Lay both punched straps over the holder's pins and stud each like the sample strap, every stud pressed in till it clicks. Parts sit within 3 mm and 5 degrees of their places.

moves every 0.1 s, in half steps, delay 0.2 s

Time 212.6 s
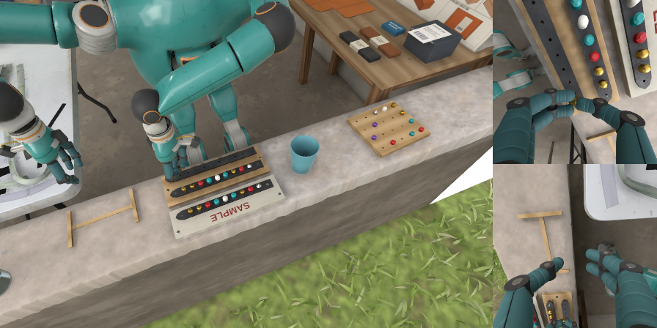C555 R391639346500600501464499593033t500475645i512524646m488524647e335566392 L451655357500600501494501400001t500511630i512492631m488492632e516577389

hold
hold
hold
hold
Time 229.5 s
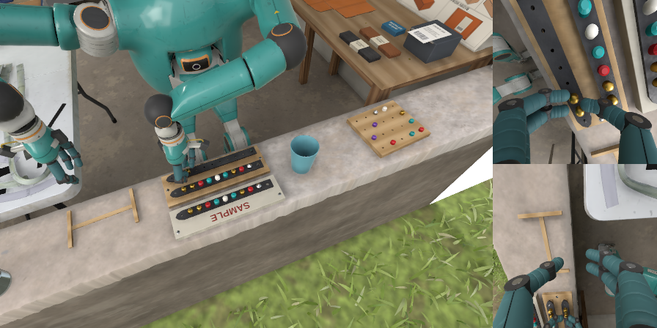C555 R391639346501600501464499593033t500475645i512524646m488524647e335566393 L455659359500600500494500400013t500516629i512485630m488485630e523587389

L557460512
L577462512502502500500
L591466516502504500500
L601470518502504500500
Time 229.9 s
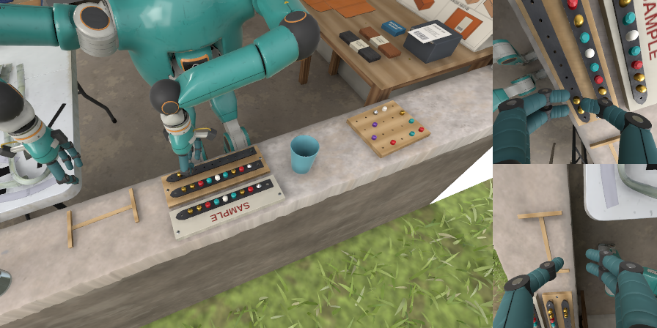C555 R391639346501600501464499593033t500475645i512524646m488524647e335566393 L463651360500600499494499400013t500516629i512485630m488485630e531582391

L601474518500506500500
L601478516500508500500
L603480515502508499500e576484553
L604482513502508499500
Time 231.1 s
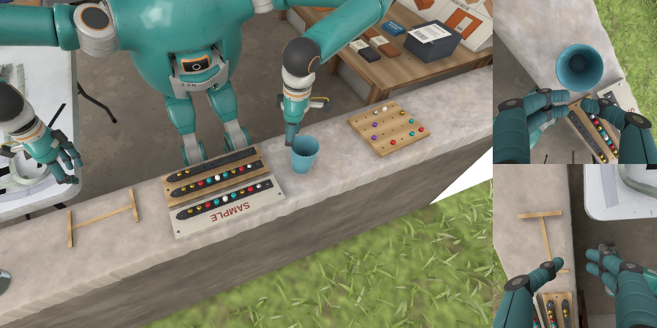C555 R391639346501600501464499593033t500475645i512524646m488524647e335566393 L531638370500600500478500402013t500516629i512485630m488485630e580575427

L603506517500504498500
L603512517
L603514517500502500500
L603516517500502500500
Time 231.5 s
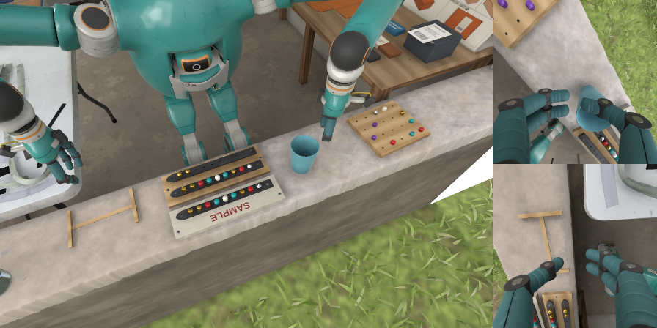C555 R391639346501600501464499593033t500475645i512524646m488524647e335567393 L554639374500600500475500403013t500516629i512485630m488485630e587576441

L603520517500502498500e510504535
L600524514e507502524
L596526513500502500500
L585528514
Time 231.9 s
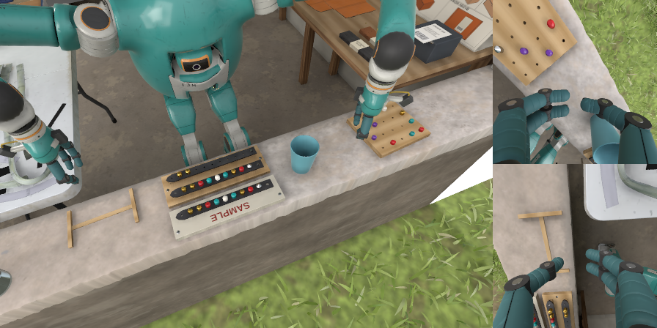C555 R391639346501600501464499593033t500475645i512524646m488524647e335567393 L577643377500600500473500404013t500516629i512485630m488485630e590577451

L575526512
L564526509
L552526506
L536526505
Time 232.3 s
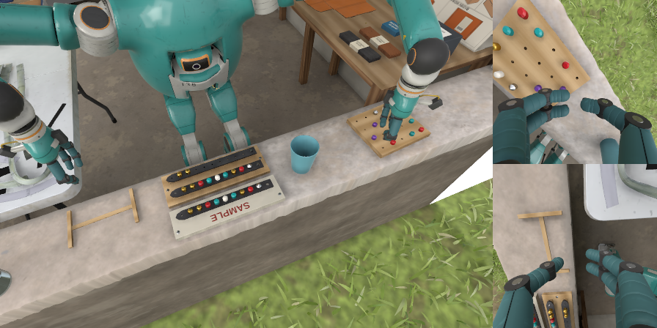C555 R391639346501600501464499593033t500475645i512524646m488524647e335566393 L597648380499600500472500404013t500516629i512485630m488485630e591579454

L524524504
L512520503
L504514501
hold
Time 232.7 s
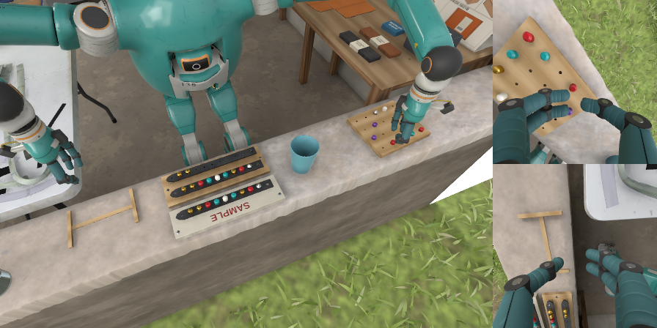C555 R391639346501600501464499593033t500475645i512524646m488524647e335566393 L605654381499600500472500404013t500516629i512485630m488485630e591582454

L500502500
hold
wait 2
L498508500
L498518500
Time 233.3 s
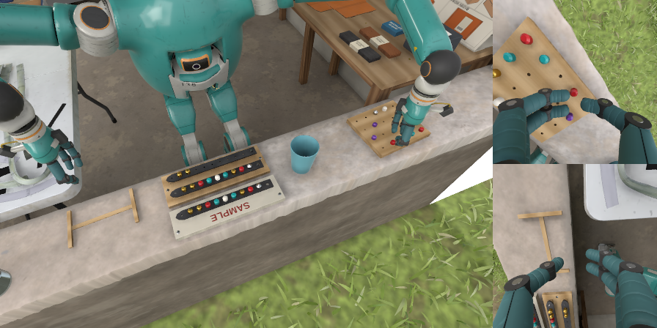C555 R391639346501600501464499593033t500475645i512524646m488524647e335566393 L606656381500600500472500404013t500516629i512485630m488485630e591583453

L498526500
L500526500
L500522500
L500516500t500495500i500504500m500504500
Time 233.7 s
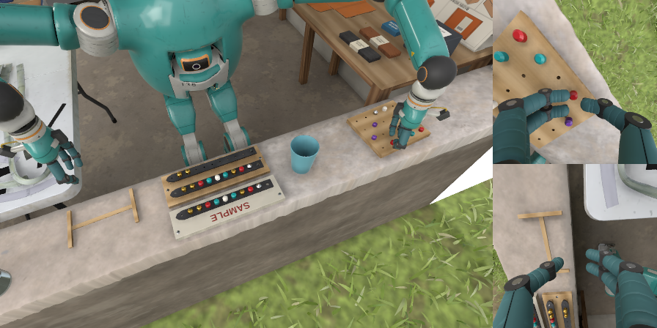C555 R391639346501600501464499593033t500475645i512524646m488524647e335566393 L606660381500600500472500404013t500516629i512485630m488485630e591584453

L500510500t500494500i500505500
L500504500i500505500m500505500
Lt500496500i500505500m500505500
Lt500497500i500505500m500505500
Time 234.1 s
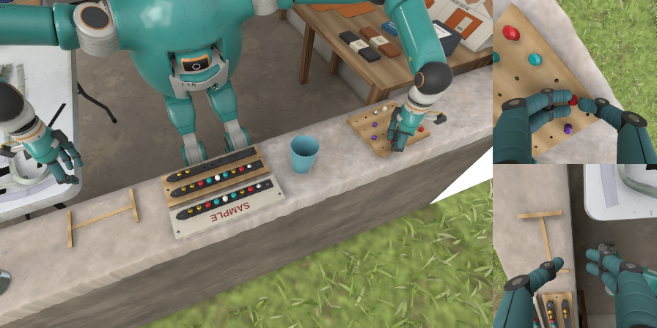C555 R391639346501600501464499593033t500475645i512524646m488524647e335566393 L606663381500600500472500404005t500512629i512489631m488488630e591586452

Lt500502500i500505500m500505500
L500502500t500500499i500503499m500503499
Lt500498498m500501498
L500500500
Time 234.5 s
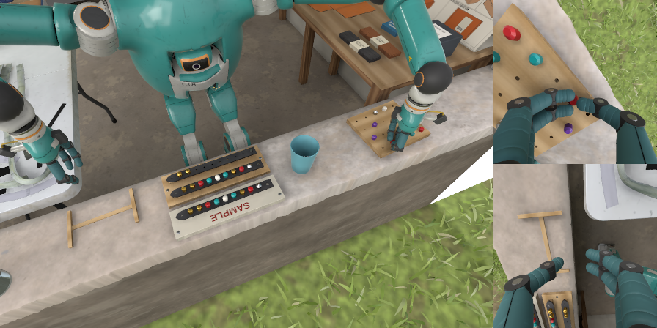C555 R391639346501600501464499593033t500475645i512524646m488524647e335566393 L606663381500600500472500404002t500512630i512492631m488492631e591585452

L500494500m500501499
L498484500i500501499
L492470498
L484458498
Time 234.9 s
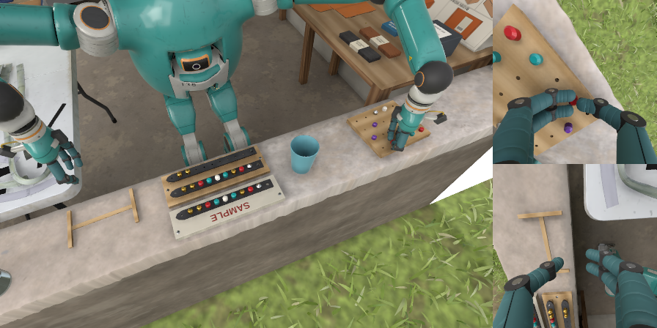C555 R391639346501600501464499593033t500475645i512524646m488524647e335566393 L606662381500600500472500404001t500511629i512493631m488491631e591585452

L464450497e497472512
L444448495
L423452494500498500500
L412456491500496500500
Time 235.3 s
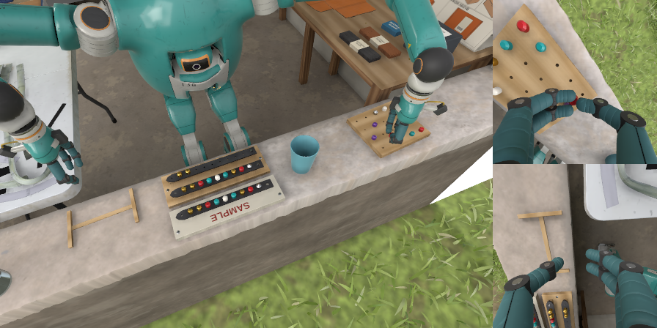C555 R391639346501600501464499593033t500475645i512524646m488524647e335566393 L600653381500600500472500404001t500511629i512493630m488491631e591581454

L408464490500496500500
L402468487502496500500
L400474486502494500500
L398480486500494502500e488490462
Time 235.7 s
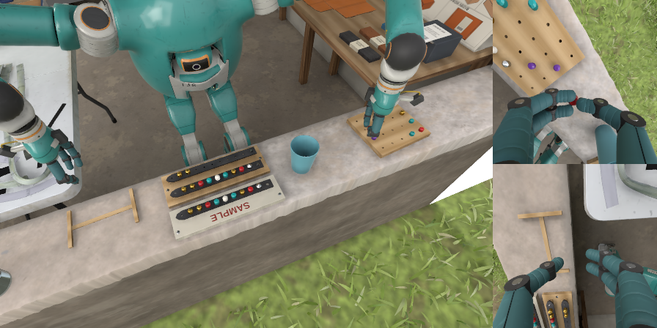C555 R391639346501600501464499593033t500475645i512524646m488524647e335567393 L580644379501600500475500403001t500511629i512493630m488491631e591578454

L401484484500494502500e487490460
L400486486500494500500e482492448
L400490486500492500500e480492448
L397492483500492502500
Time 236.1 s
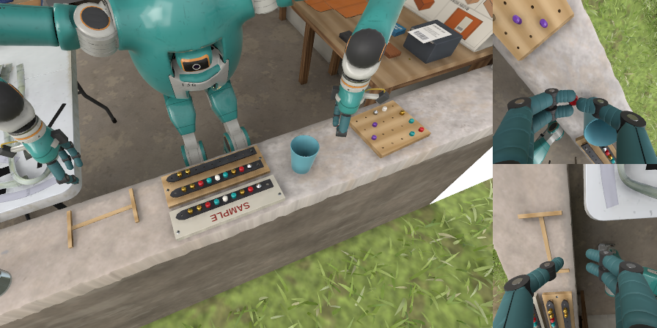C555 R391639346500600501464499593033t500475645i512524646m488524647e335567393 L558639376500600500479500402001t500511629i512493630m488491631e588576446

L397496483501494502500
L399498484502494500500
L399500484500494500500
L397502483498494501500
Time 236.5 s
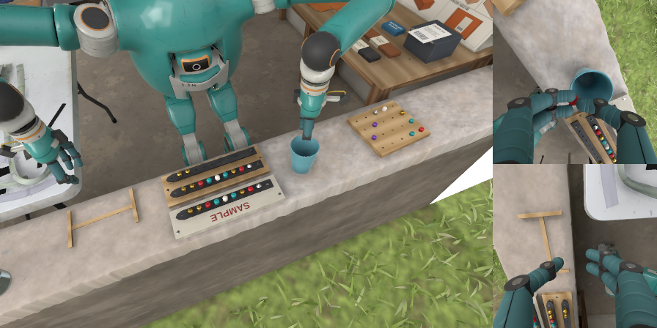C555 R391639346500600501464499593033t500475645i512524646m488524647e335567393 L535638373500600500485500401001t500511629i512493630m488491631e583575433

L397506483500494502500e448500432
L401510482500496500500e440496432
L399514482500496500500
L399516484
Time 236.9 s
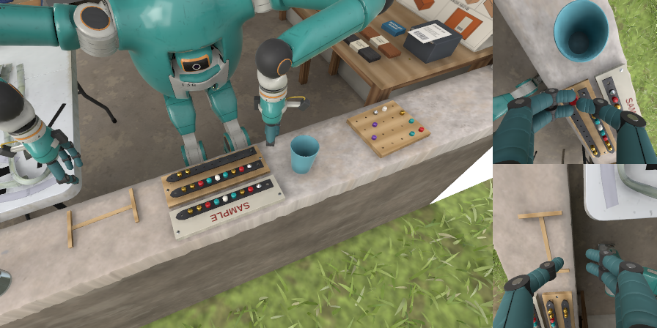C555 R391638346500600501464499593033t500475645i512524646m488524647e335567393 L512639369500600500489500401001t500511629i512493630m488491631e573575418

L401518482498496501500
L403522483
L405526483500498500500
L409528484500498500500
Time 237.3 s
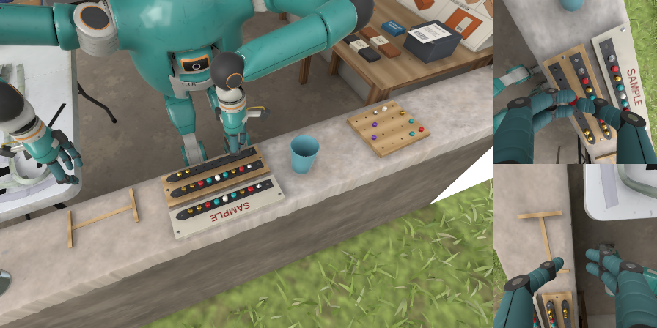C555 R391639346500600501464499593033t500475645i512524646m488524647e335566392 L490642366500600500492500400001t500511629i512493630m488491631e557576404

L421530487e428514466
L432530490e438514475
L445530491e451516482
L455530491498498501500
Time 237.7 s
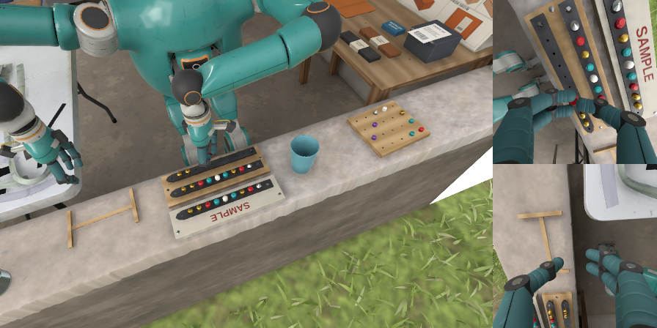C555 R391639346500600501464499593033t500475645i512524646m488524647e335567392 L471649363501600501493501400001t500511629i512493630m488491631e540580394

L468528494
L478524497
L490520498
L496514499
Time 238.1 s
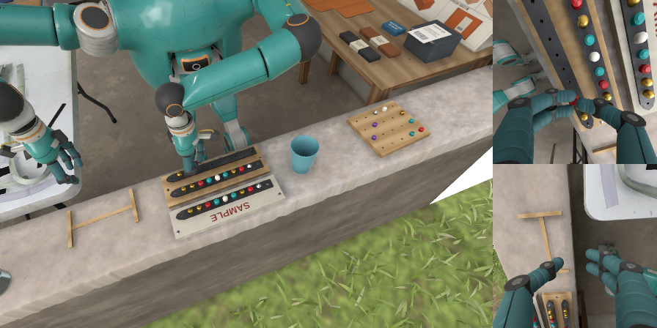C555 R391639346500600501464499593033t500475645i512524646m488524647e335566393 L462655361500600500494500400001t500511629i512493630m488491631e531584391

L500506500
hold
hold
hold
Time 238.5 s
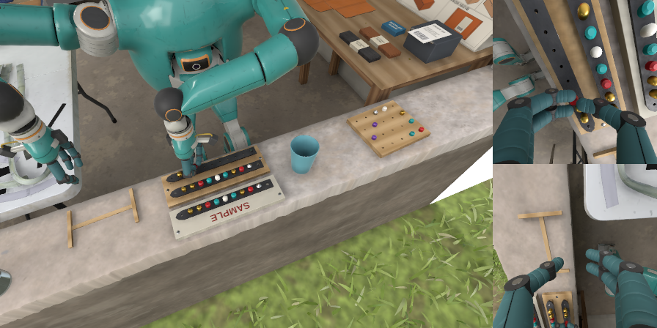C555 R391639346501600501464499593033t500475645i512524646m488524647e335566393 L461658361500600500494500400001t500511629i512493630m488491631e529586390

hold
L500504500
L502506500
L500508500
L500510500
L500514500
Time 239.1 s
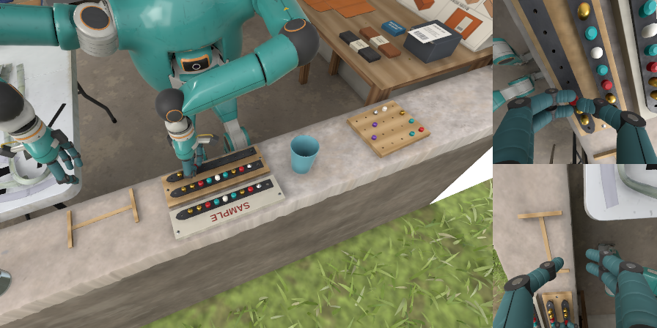C555 R391639346501600501464499593033t500475645i512524646m488524647e335566393 L461659361500600500494500400001t500511629i512493630m488491631e529586390

L500516500
L500510500
hold
hold
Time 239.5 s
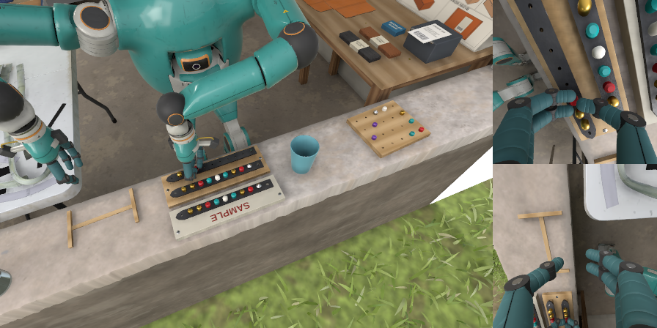C555 R391639346501600501464499593033t500475645i512524646m488524647e335566393 L461661361500600499494499400001t500511629i512493630m488491630e529588390

L500512500
L500518500
L502522500
L502522500
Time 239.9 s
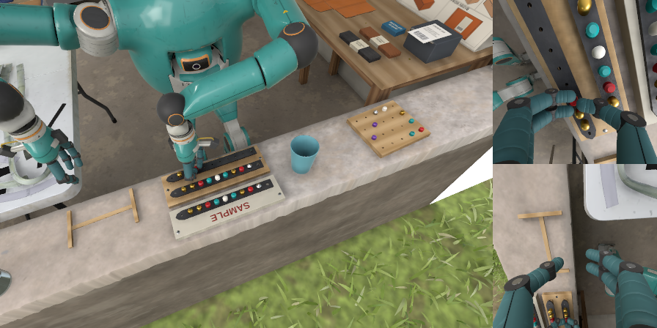C555 R391639346501600501464499593033t500475645i512524646m488524647e335566393 L461661361500600499494499400001t500511629i512493629m488492630e529588390

L501522502502500499500
hold
hold
L502510500
L502500500
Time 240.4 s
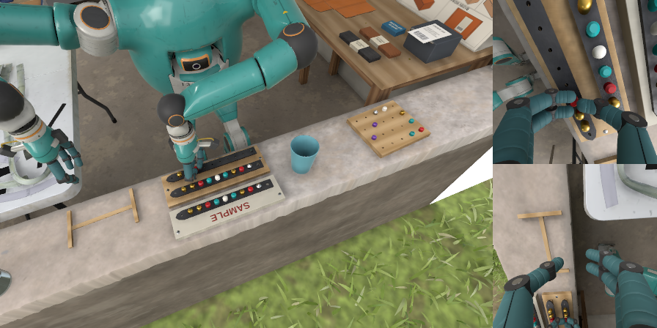C555 R391639346501600501464499593033t500475645i512524646m488524647e335566393 L461662361500600499494499400001t500511628i512493628m488492629e529588390

L502500500t500499501i500498502m500499501
Lt500503500i500495501m500496500
Lt500505501i500493501m500494500
Li500492502m500494501
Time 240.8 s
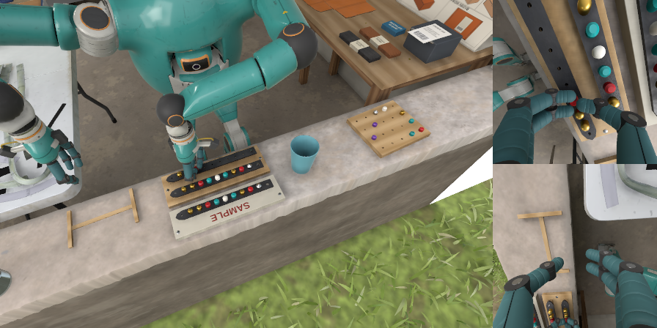C555 R391639346501600501464499593033t500475645i512524646m488524647e335566393 L461661361500600500494500400001t500511629i512493629m488492630e529588390

Li500494501m500495501
Li500497500
Li500499500m500499500
L500498500
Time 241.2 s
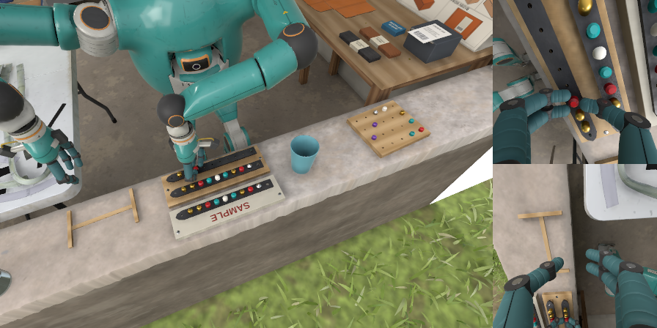C555 R391639346501600501464499593033t500475645i512524646m488524647e335566393 L461662361500600500494500400012t500515630i512486631m488486630e529588390

L500490500
L500482500
L506472501
L518464504
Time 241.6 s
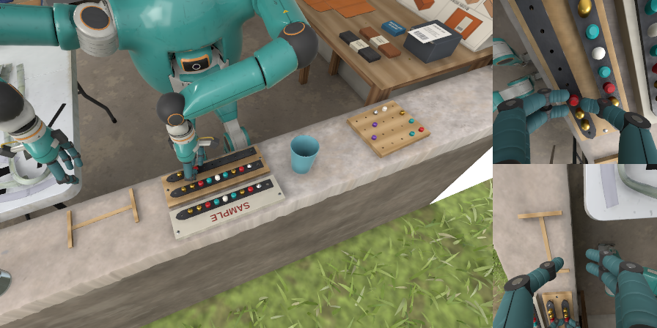C555 R391639346501600501464499593033t500475645i512524646m488524647e335566393 L461660361500600500494500400013t500516630i512485631m488485631e529588390

L537462507500502500500
L557462510
L577462512500502500500
L589464515502504500500
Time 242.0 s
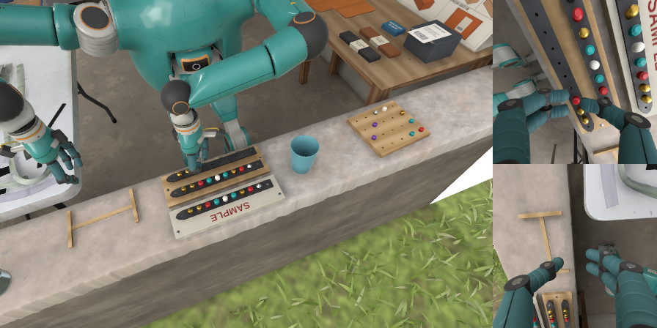C555 R391639346501600501464499593033t500475645i512524646m488524647e335566393 L467653362500600500493500400013t500516630i512485631m488485631e534584391

L597466517502504500500
L599470518500504500500
L601474518500504498500e575478555
L601478518502504499500
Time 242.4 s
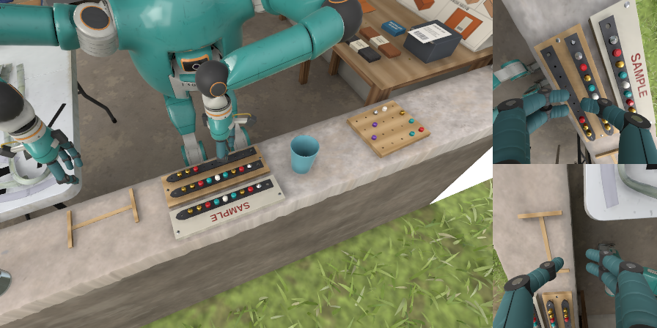C555 R391639346501600501464499593033t500475645i512524646m488524647e335566393 L487644365499600499491499400013t500516630i512485631m488485631e551579399

L601480516502504500500
L603484517502504500500
L603488517500504498500
L603492518500506498500
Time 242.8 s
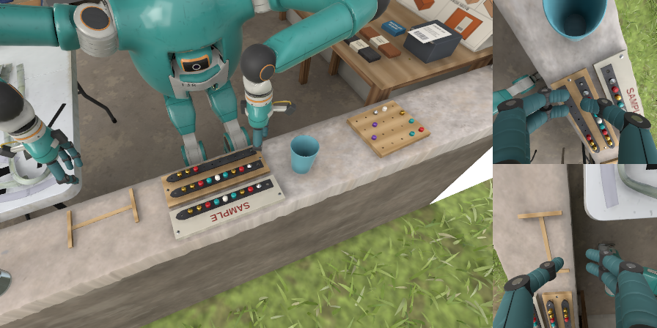C555 R391639346501600501464499593033t500475645i512524646m488524647e335567393 L510640369499600500488500401013t500516630i512485631m488485631e568575413

L603494518500506500500e547496571
L603498517500504500500e540492571
L603502517500504500500
L603504518502506500500
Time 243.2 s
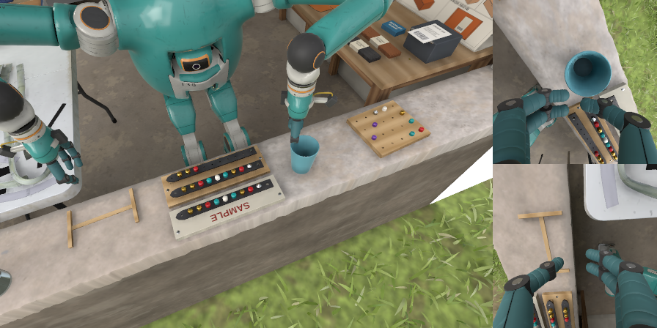C555 R391638346501600501464499593033t500475645i512524646m488524647e335566393 L533638373500600499484499401013t500516630i512485631m488485631e580575429

L604506519502506499500
L604510519500506498500
L602512520500506500500
L602514522500506500500
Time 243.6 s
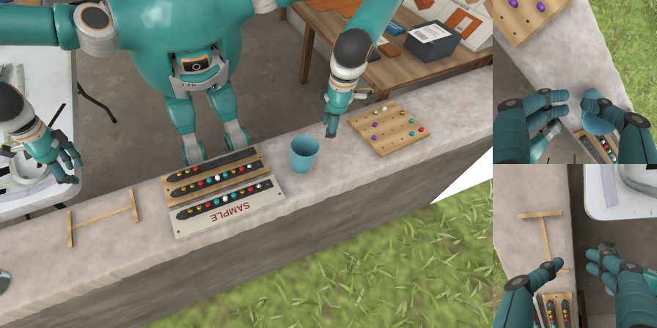C555 R391639346501600501464499593033t500475645i512524646m488524647e335566393 L556639377500600500479500402013t500516630i512485631m488485631e587575443

L601516524500506498500
L601518524500506498500e507498539
L600518522
L600518520498502500500
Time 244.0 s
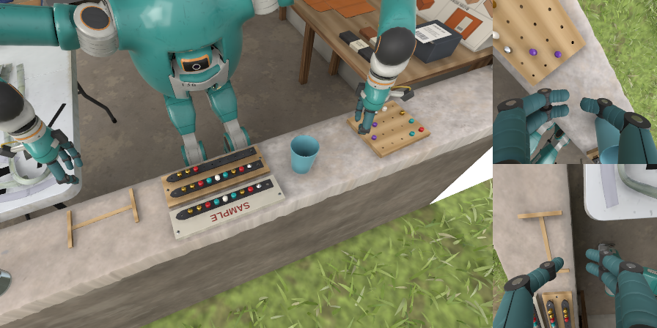C555 R391639346501600501464499593033t500475645i512524646m488524647e335566393 L579642382500600501475500403013t500516630i512485631m488485631e591577454

L598518519
L597518517500502498500
L587518515500502498500
L577520512
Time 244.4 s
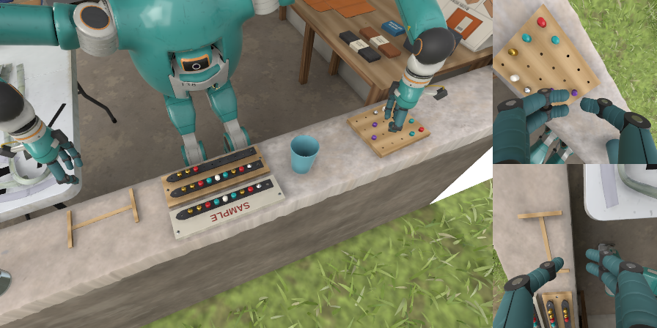C555 R391639346501600501464499593033t500475645i512524646m488524647e335566393 L601646386499600500473500404013t500516630i512485631m488485631e592578460

L564522509
L551524508
L536524505
L522526503
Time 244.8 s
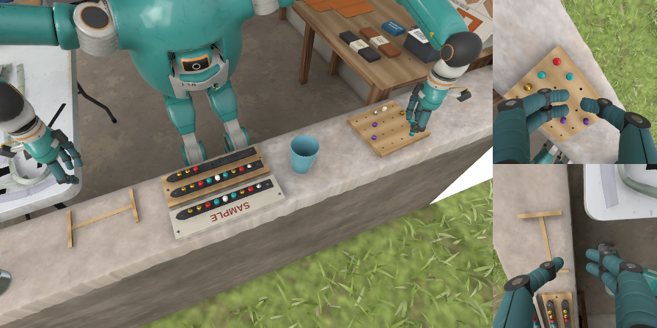C555 R391639346501600501464499593033t500475645i512524646m488524647e335566393 L618651388499600500472500404013t500516630i512485631m488485631e592581458

L510520502
L504514501
L500506500500502500500
L500502500
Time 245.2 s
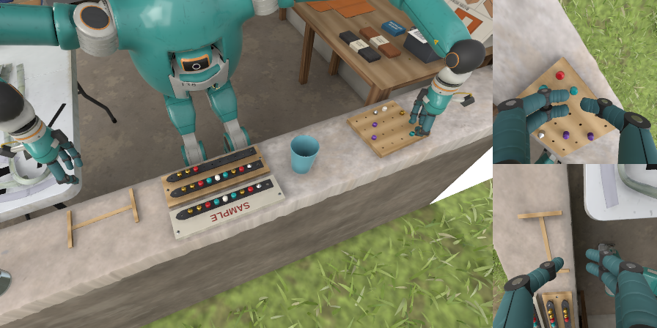C555 R391639346501600501464499593033t500475645i512524646m488524647e335566393 L622656389500600500473500404013t500516630i512485631m488485631e592583457

hold
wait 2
L500508500
L500516500
L500522500e497500495
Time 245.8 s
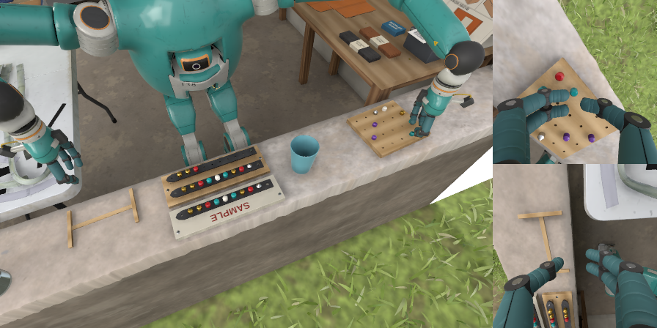C555 R391639346501600501464499593033t500475645i512524646m488524647e335566393 L622657389500600500472500404013t500516630i512485631m488485631e592584456

L500524500
L500520498
L500516500t500495500i500504500m500504500
L500508500i500505500m500505500
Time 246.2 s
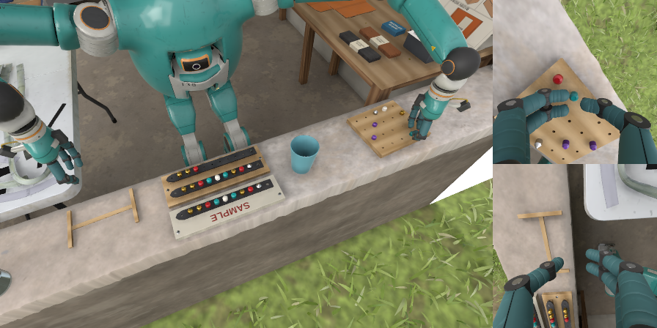C555 R391639346501600501464499593033t500475645i512524646m488524647e335566393 L622661389500600500472500404013t500516630i512485631m488485631e592584455

L500504500t500495500i500505500m500505500
Lt500496500i500505500m500505500
Lt500497500i500505500m500505500
Lt500501500i500505500m500505500
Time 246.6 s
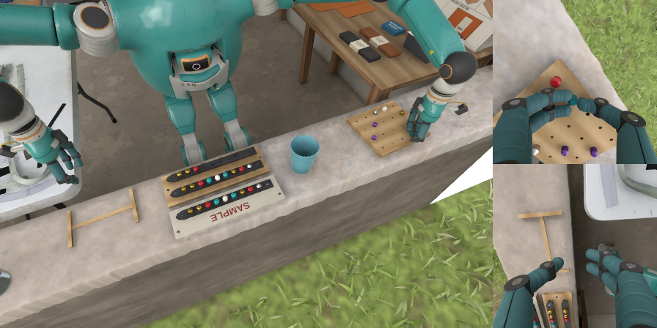C555 R391639346501600501464499593033t500475645i512524646m488524647e335566393 L622663389500600500472500404004t500511630i512489631m488489631e592585455

Lt500500499i500501499m500501499
Lt500498498i500501498m500501498
hold
L500494500t500497499i500502499m500502499
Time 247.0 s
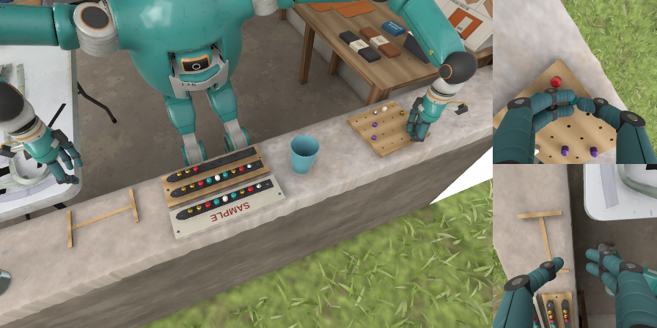C555 R391639346501600501464499593033t500475645i512524646m488524647e335566393 L622663389500600500472500404002t500511630i512492631m488492631e592585455

L498482500
L492468498
L484458498
L464452495500498500500
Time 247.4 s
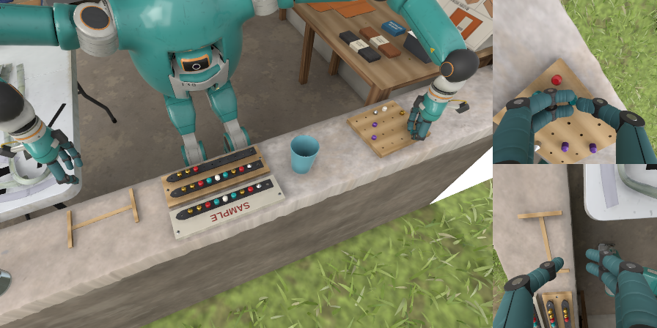C555 R391639346501600501464499593033t500475645i512524646m488524647e335566393 L622661389500600500472500404001t500510630i512492631m488491631e592585455

L443448490
L424454490500496500500
L410460489500494500500
L404468489500494500500
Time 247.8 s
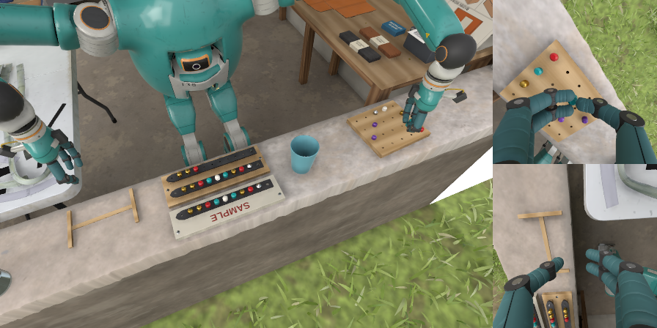C555 R391639346501600501464499593033t500475645i512524646m488524647e335566393 L612650387500600500473500404001t500510630i512492631m488491631e592580459

L402476489501494502500
L400480486501494502500
L400482486500494500500e495488485
L398484488500494500500e493486476
